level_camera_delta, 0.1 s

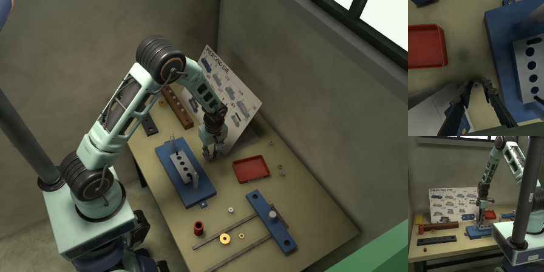R 48 1064 701, 0 100 0, -88 0 -47, 30. Base. Camera 1099, 1 80 60, 100 -2 0

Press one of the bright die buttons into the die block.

R500502500500500500500
